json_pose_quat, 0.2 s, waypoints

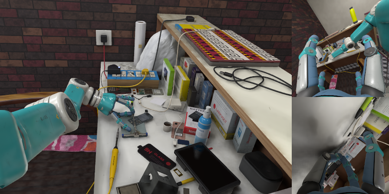R 589 -523 29, -5 -90 -43, -25 -41 88, 0, tips 0 -3 120, 75 0 122, 0 7 122, -81 0 119. L 336 64 346, 8 -99 -7, -95 -10 31, 126, tips 0 73 123, 73 0 123, 0 -73 123, -73 0 123. Camera -131 -443 528, 85 -16 -51, -14 -99 7
{"right": {"position": [0.589, -0.523, 0.029], "rotation": [0.530, 0.838, -0.119, 0.048], "gripper": 0.000, "thumb": [0.000, -0.003, 0.120], "index": [0.075, 0.000, 0.122], "middle": [0.000, 0.007, 0.122], "ring": [-0.081, 0.000, 0.119]}, "left": {"position": [0.336, 0.064, 0.346], "rotation": [0.535, 0.608, -0.405, 0.425], "gripper": 0.126, "thumb": [0.000, 0.073, 0.123], "index": [0.073, 0.000, 0.123], "middle": [0.000, -0.073, 0.123], "ring": [-0.073, 0.000, 0.123]}}

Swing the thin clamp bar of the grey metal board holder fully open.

{"right": {"position": [0.590, -0.525, 0.009], "rotation": [0.529, 0.825, -0.166, 0.108], "thumb": [0.000, 0.017, 0.103], "middle": [0.000, -0.026, 0.090], "ring": [-0.076, 0.000, 0.122]}, "left": {"position": [0.338, 0.061, 0.346], "rotation": [0.535, 0.609, -0.405, 0.423]}}
